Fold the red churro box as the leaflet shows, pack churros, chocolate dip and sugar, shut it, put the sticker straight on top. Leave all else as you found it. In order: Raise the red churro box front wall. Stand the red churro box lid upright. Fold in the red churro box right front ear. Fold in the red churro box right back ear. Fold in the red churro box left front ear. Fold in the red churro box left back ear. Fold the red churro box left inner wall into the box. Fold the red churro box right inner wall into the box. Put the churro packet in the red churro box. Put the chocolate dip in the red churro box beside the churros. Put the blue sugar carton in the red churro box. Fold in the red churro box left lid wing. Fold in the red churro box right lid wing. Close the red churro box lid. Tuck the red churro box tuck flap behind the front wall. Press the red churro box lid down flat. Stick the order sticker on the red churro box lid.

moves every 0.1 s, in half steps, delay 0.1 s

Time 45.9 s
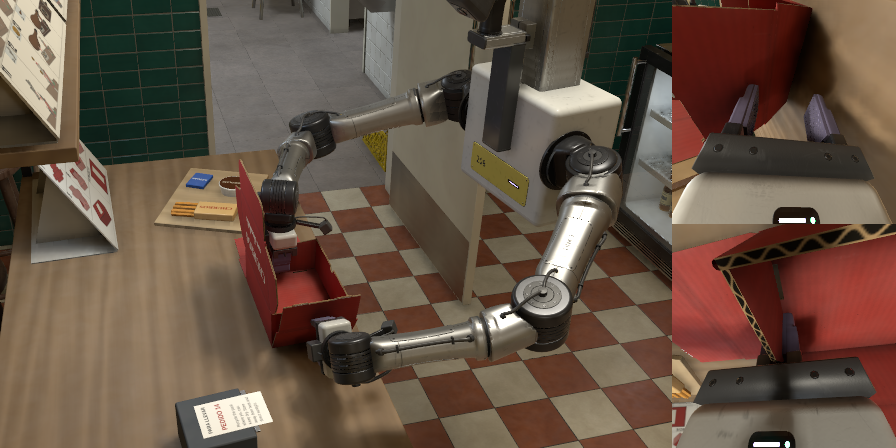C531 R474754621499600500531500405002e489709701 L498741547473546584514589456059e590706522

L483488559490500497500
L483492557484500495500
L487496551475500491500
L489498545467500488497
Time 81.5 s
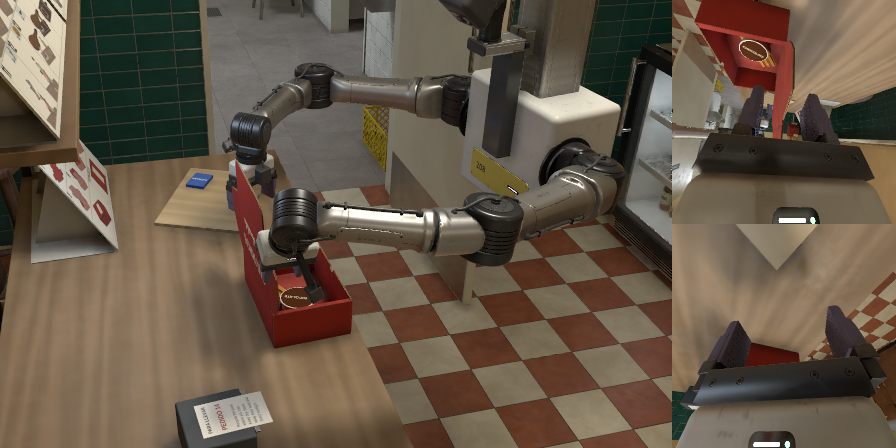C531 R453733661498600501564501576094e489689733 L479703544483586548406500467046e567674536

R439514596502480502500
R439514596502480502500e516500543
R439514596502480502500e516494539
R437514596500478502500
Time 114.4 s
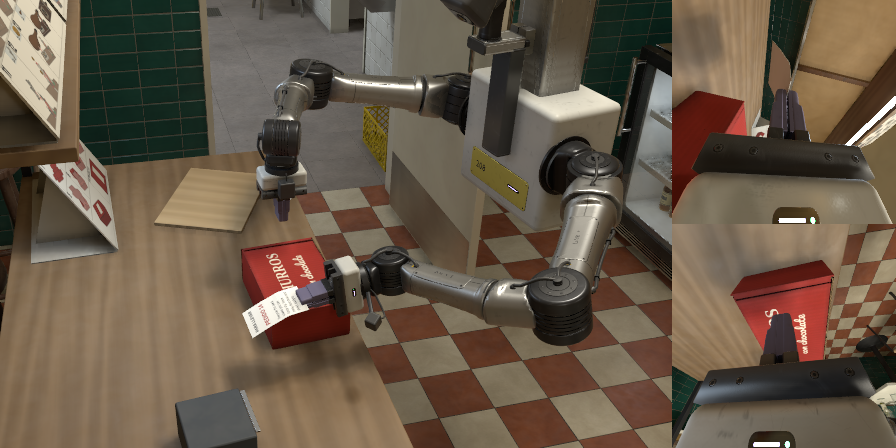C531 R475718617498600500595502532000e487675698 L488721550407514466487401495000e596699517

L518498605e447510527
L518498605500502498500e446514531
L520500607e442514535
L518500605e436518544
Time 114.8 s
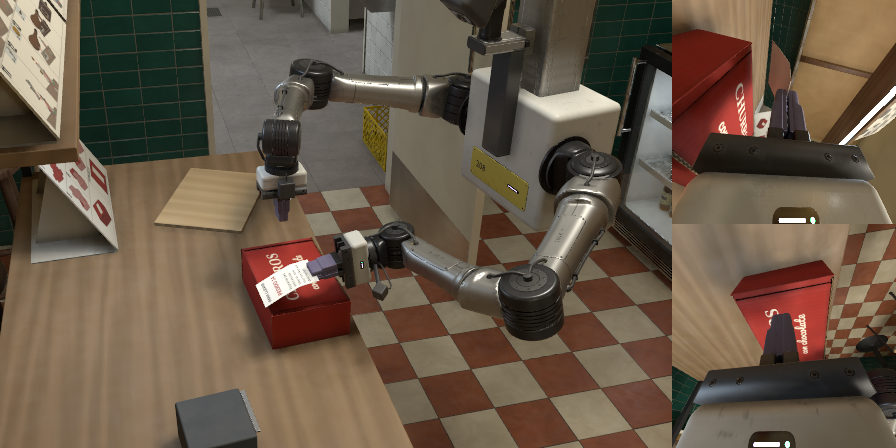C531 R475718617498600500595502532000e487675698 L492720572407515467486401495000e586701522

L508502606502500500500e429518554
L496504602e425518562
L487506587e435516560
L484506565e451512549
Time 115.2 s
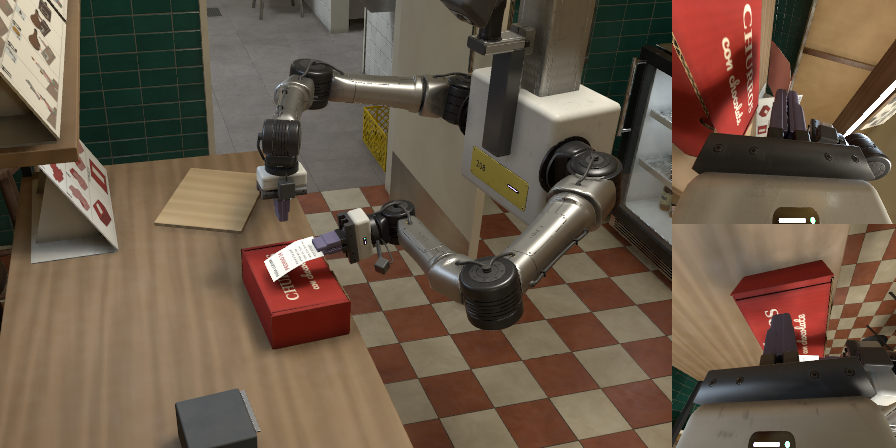C531 R475718617498600500595502532000e487675698 L493721594407515467486401495000e571705533

L488504535
L495502512
hold
hold
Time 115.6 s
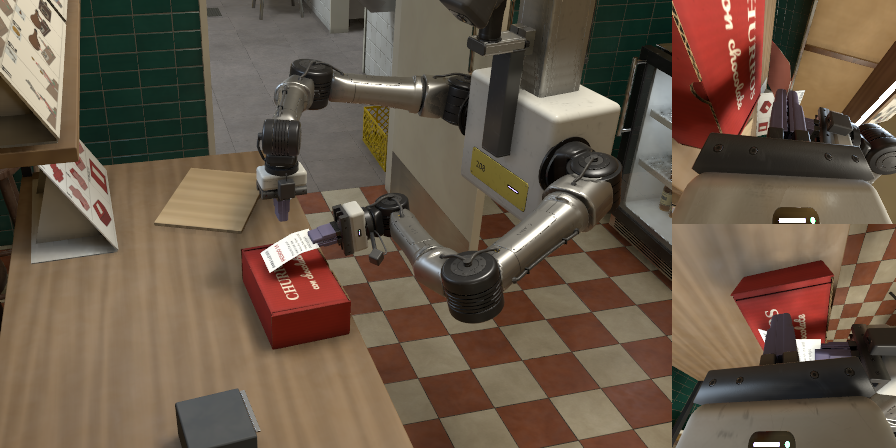C531 R475718617498600500595502532000e487675698 L491722600407515467486401495000e564707540

hold
hold
R506514468 L500514500
R512526437500498500500 L500530500
R520534421 L502538498
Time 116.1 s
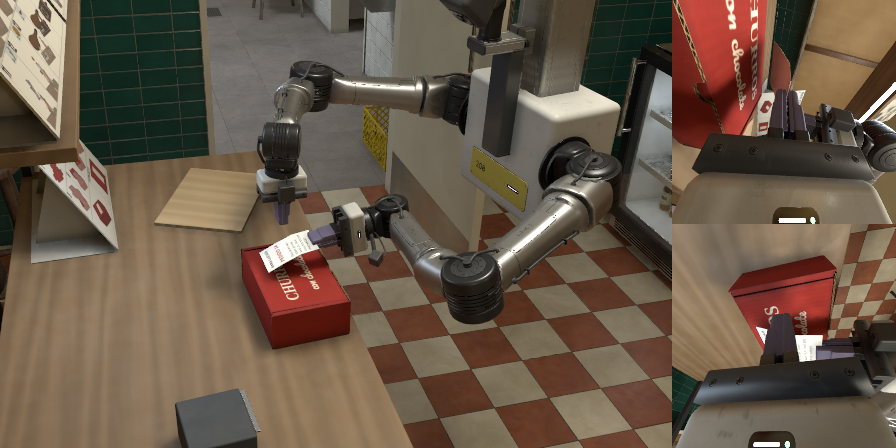C531 R476720613498600500595502533000e487675696 L491724601407515467486401494000e564707540

R518538425e514518427 L502536498
R516550437e514522437 L502532502
R513558453e513526451 L502526502
R509542473 L504518502
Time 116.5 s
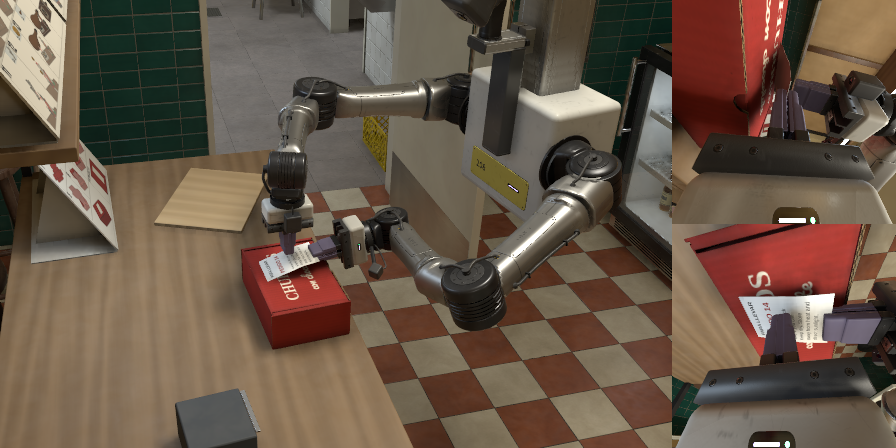C531 R479729598498600500594501533000e490680681 L491731600407515467486401495000e565711541

R504516492 L504510502
R498512500
R496524502
R500524500
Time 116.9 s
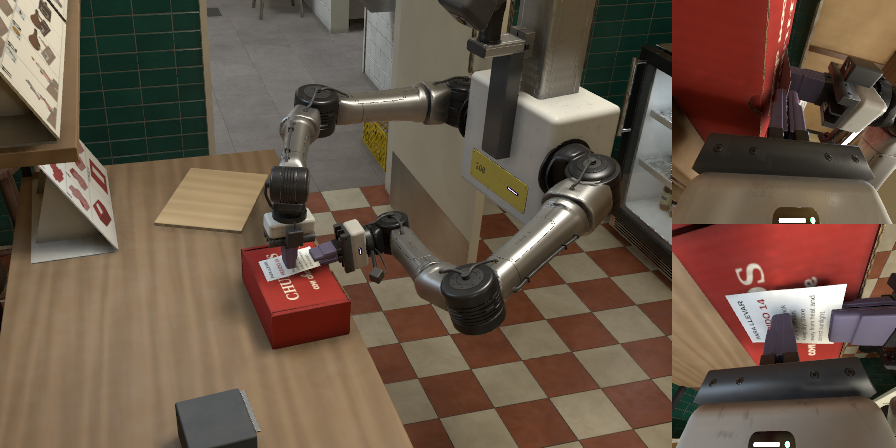C531 R480735596498600500594502533000e491683677 L491733601407515467486401495000e565714541

R498522500
R482520493
R461516488
R447514483
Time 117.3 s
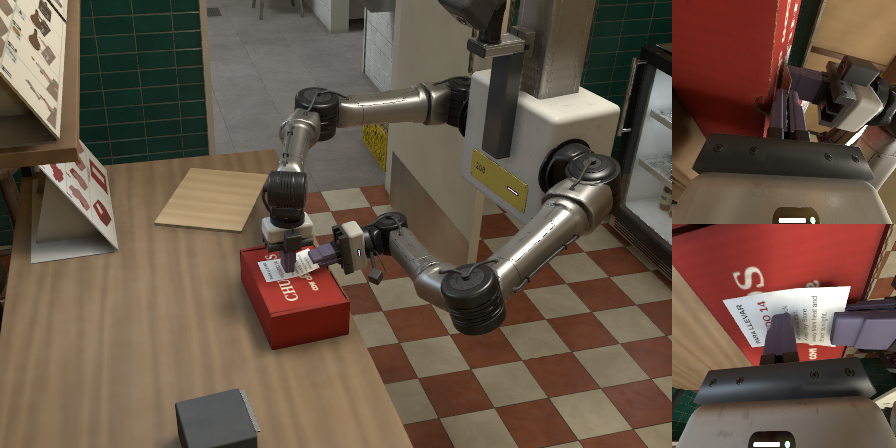C531 R477736595499600500594501533000e492685675 L491733600407516467485401494000e565714541

R449512485 L506494502500500502514
R471508490 L506498502500500500500
R488508497 L506494502
L506492502
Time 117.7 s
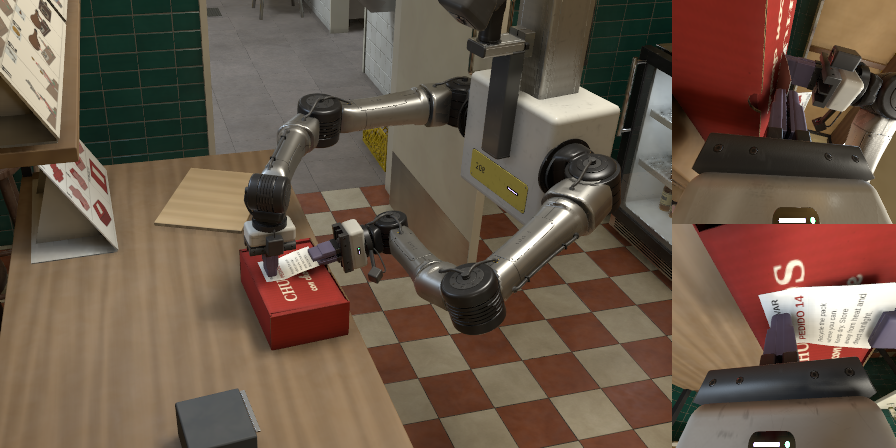C531 R470737593499600500594501533000e493686671 L491732601407516467485401495011e565713541

L506492502e500490500
R502496502 L529490508e502492500
R510484505 L555488513500500498540e508498494
R541480516 L571482484503500490540e530490466
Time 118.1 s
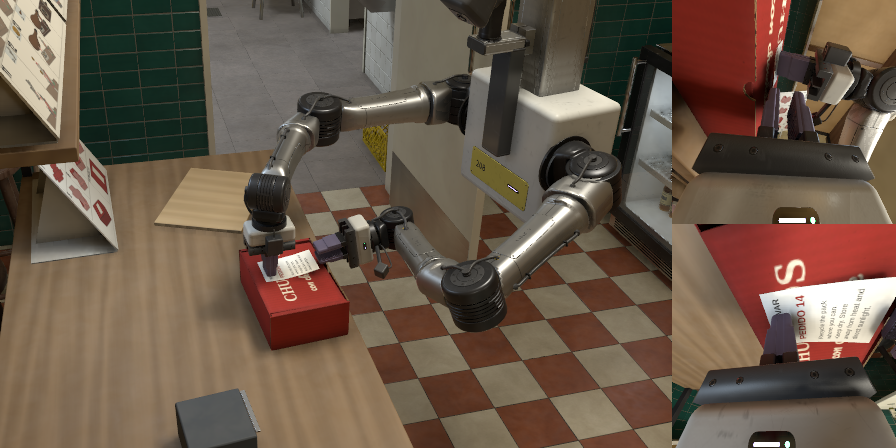C531 R470736593498600500594502533000e493685672 L496730602407516467485401495018e566712541

R572484526 L573472446507500482540e556470437
R588496527 L565466418509500475540e576454424
R586506527 L557464409509500473540
R557518521 L545464403509500473540
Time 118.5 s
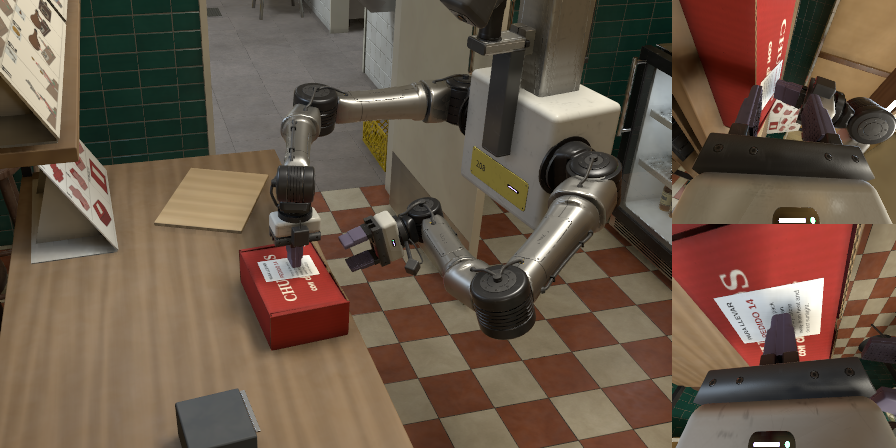C531 R485734598498600499594502533000e490683679 L510724590410530469472405490054e576707530

R527524510 L536466402509500475535
R508518502 L532466398509500475500
L529468404509500475500e604446456
R502504500 L519480441e567464474
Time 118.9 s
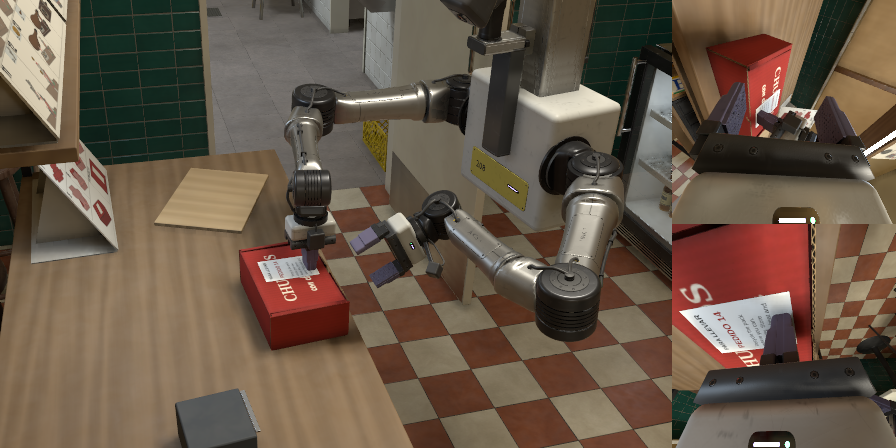C531 R490737600498600499594502533000e489684682 L518717570417548471455412484090e598696516

L507492478
hold
L500500502500498500500
hold
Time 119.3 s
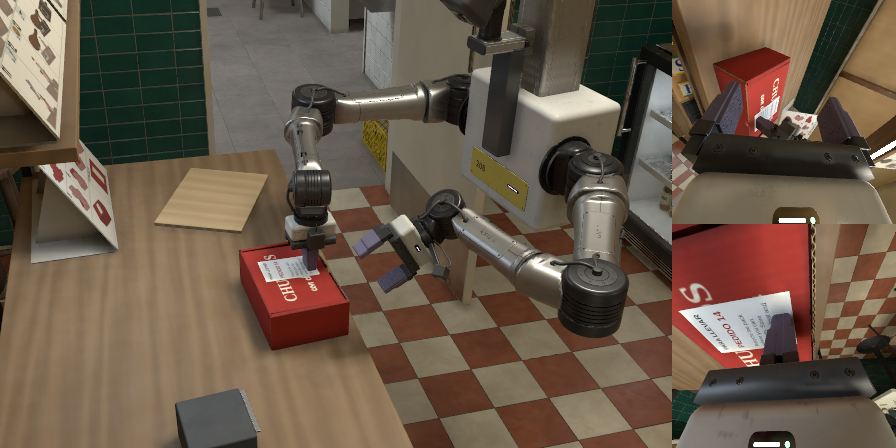C531 R490738600498600499594502533000e489684682 L520715564419552472451414483094e607692513

hold
R502484502 L509492475502500492500
R502462506500500500540 L513486455503500488500
R495442520500500500540 L512488461504500492500
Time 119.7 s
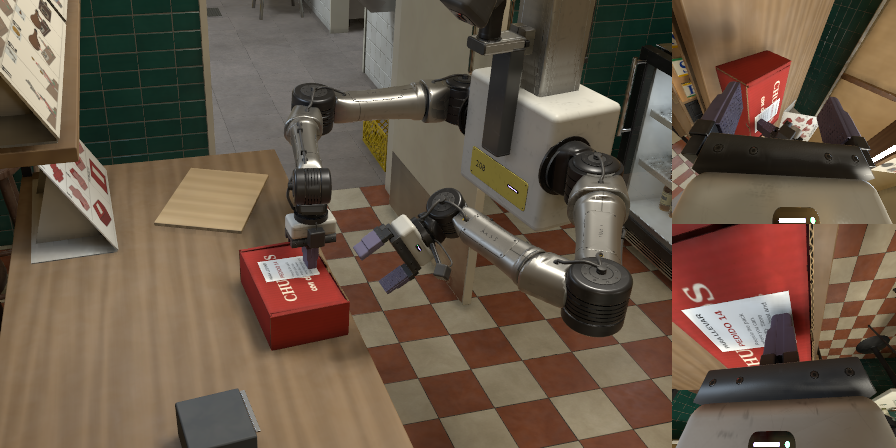C531 R490735601498600500594502533000e489684682 L521714561421555472448416482094e608691512

R484436543500500500540e492458543
R474440568500500500540
R469450584500500500540 L498500504
R469456588500500498540
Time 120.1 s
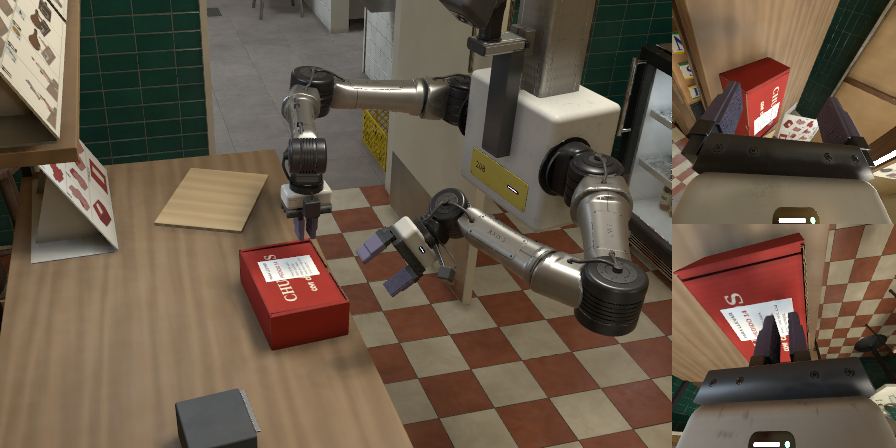C531 R487723611498600499594502533018e488677691 L521713558422557473446418481094e613689511

R469456586502500498540
R469454586502500500540
R469456584500500500540e505476580
R474464572500500500540
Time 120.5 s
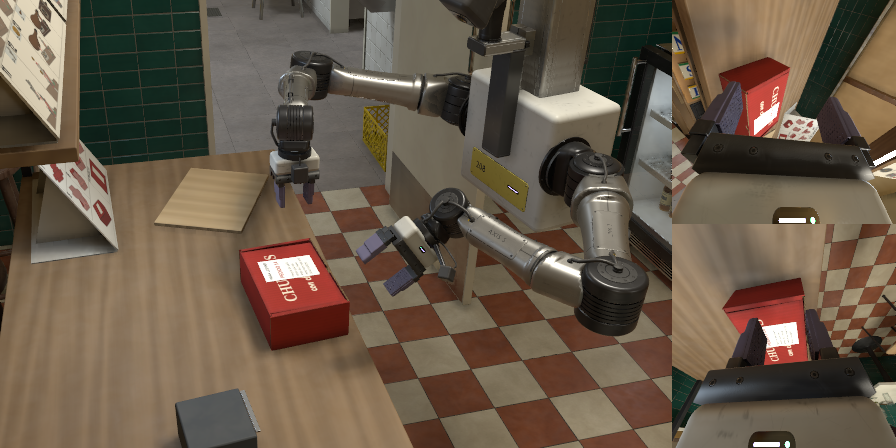C531 R480713629498600499594502533054e487673709 L522713558422557473446418481094e613689511

R479472555502500500535
R488486531
R496494508500500500500
hold
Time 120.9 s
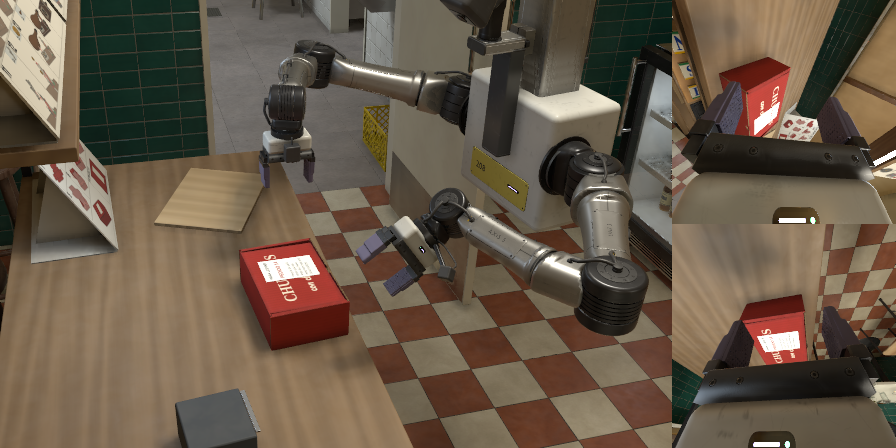C531 R477708639498600500594502533090e488670720 L522713558422557473446418481094e613689511

hold
R500500500
hold
hold
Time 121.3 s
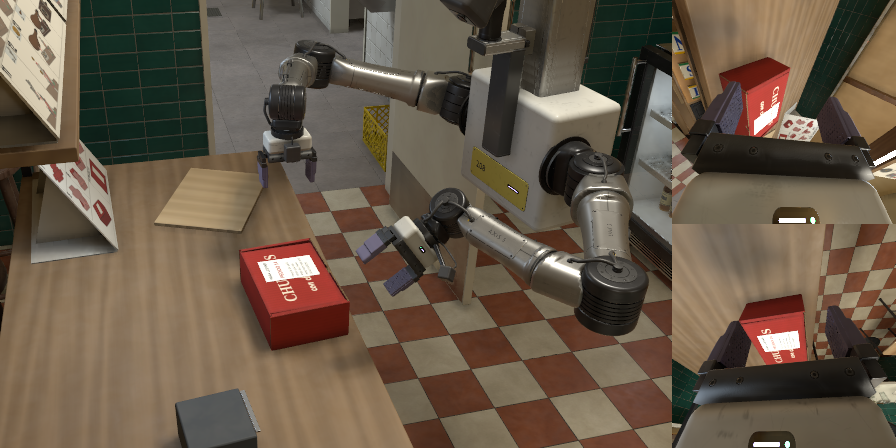C531 R477708639498600500594502533094e488670720 L522713558423557473446418481094e613689511

hold
hold
hold
hold
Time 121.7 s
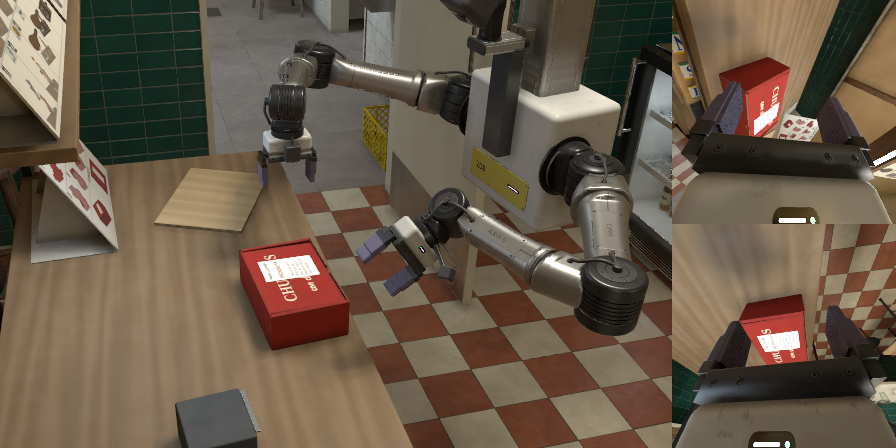C531 R477708639498600500594502533094e488670720 L522713558423557473446418481094e613689511

done
